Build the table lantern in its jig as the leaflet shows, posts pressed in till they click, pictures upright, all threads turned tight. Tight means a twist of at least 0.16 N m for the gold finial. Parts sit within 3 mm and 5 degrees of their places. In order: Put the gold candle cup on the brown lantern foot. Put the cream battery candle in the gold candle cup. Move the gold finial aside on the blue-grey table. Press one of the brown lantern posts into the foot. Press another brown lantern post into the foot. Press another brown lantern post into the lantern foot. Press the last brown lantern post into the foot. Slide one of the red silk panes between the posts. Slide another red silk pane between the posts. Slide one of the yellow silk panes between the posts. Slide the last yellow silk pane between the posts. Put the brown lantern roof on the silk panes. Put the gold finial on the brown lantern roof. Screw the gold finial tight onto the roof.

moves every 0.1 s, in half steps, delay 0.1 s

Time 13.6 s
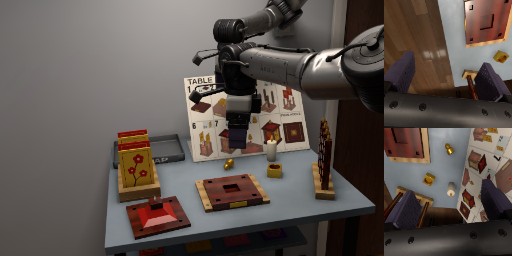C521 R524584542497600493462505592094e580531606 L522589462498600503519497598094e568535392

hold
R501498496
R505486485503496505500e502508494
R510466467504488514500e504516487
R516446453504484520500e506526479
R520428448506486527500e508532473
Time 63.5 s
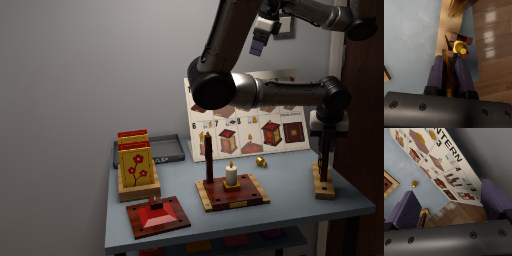C521 R553559581476594524536486592094e639542587 L588617503507595530597500477018e507556470

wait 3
L498474499
L490448497
L463442491500494500500
L432454484500490500500
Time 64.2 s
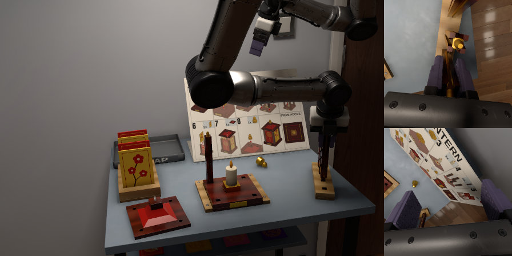C521 R553559581476594524536486592094e639541587 L587610502507595530597500477018e503554470

L409472477500486500500
L401486474499486502500
L397496473499484502500
L395502473500484500500
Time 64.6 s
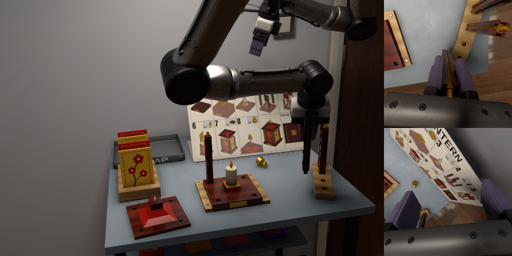C521 R553559581476594524536486592094e640541587 L568605498504595531599500487018e486548461

L392506471500484500500e424460425
L392506470500484500500
L394508470500484500500
L395510473500484500500
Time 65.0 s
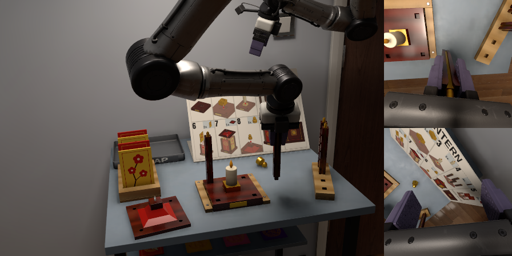C521 R553559581476594524536486592094e639542587 L546606492501595531600500499018e471538445

L397512473500484500500
L397512473499486502500
L401512474499486502500
L407514476500486500500
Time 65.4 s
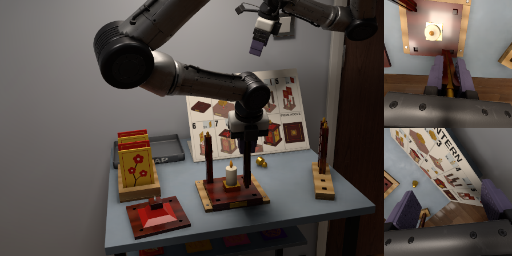C521 R553559581476594524536486592094e639542587 L525608486497595531600500509018e462528432

L425518479500488500500
L444518485500492500500
L471512491500496500500
hold
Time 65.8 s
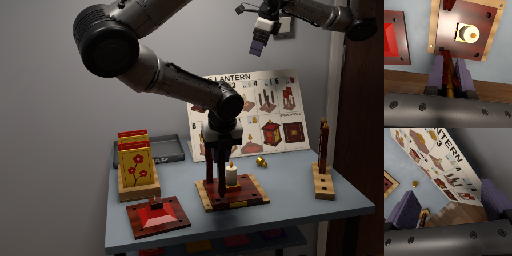C521 R553559581476594524536486592094e639542587 L511612483495595530599500516018e460523426

hold
hold
hold
hold
L499504504
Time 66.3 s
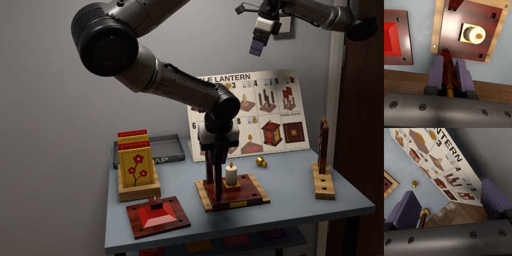C521 R553559581476594524536486592094e639542587 L510612482495595530599500517018e460522425

L498508508
L498510506
L499510502
L500516500
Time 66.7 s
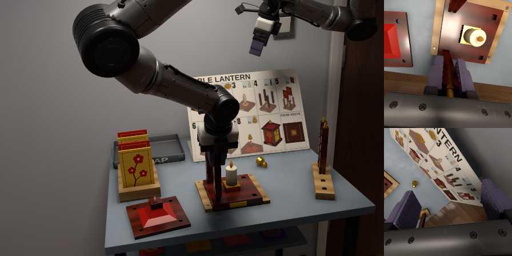C521 R553559581476594524536486592094e639542587 L509614483495595530599500517018e460523426

L500522500
L499526502
L501524502
L501522502
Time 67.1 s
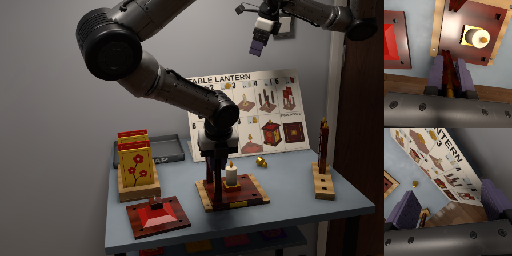C521 R552559581476594524536486592094e639541587 L509617483495595531599500517017e461525427

hold
L502508501
L502498501
L502496501
